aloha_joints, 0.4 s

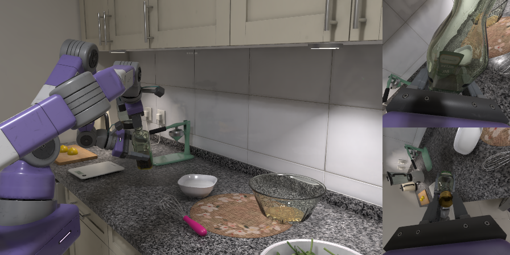R joints -38 74 64 66 -58 50 -112, 230 460 1234, -12 70 -71, 41 -62 -67, 31. L joints 61 19 -32 129 116 75 -30, 221 601 1096, 84 45 -30, 12 -70 -71, 66. Torso joints 329. Camera 593 -691 1441, -15 97 -19, 99 15 -1
[1.070, 0.333, -0.555, 2.260, 2.028, 1.303, -0.532, 0.70, -0.664, 1.291, 1.120, 1.145, -1.013, 0.866, -1.960, 0.33, 0.329]

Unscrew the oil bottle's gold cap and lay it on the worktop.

[1.073, 0.337, -0.554, 2.259, 2.030, 1.314, -0.537, 0.59, -0.565, 1.187, 1.146, 1.267, -0.968, 0.928, -1.913, 0.00, 0.329]
